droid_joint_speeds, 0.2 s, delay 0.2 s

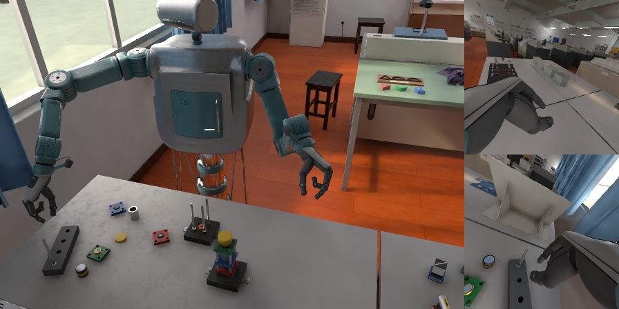R joints 88 54 -106 78 59 -37 71, 612 -374 975, 10 21 -97, 92 -39 1, 10, tips 16 29 124, 16 65 125, 6 43 74. L joints 15 20 20 122 3 -79 79, 513 447 1098, 76 -21 -62, -26 -97 0, 11, tips 15 -28 124, 15 -66 125, 6 -44 74. Torso joints 390. Base. Camera 1347 415 1770, -81 -19 -55, -20 98 -4

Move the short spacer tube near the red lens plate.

[-0.01, 0.38, -0.08, 0.55, -0.59, -0.02, 0.99, 0.89, 0.000, 0.000, 0.000, 0.000, 0.000, 0.000, 0.000, 0.000, 0.000, 0.01, 0.00, 0.00, 0.00, 0.00, -0.01, 0.00, 0.88, 0.000, 0.000, 0.000, 0.000, 0.000, 0.000, 0.000, 0.000, 0.000, -0.002, 0.000, 0.000, 0.00]
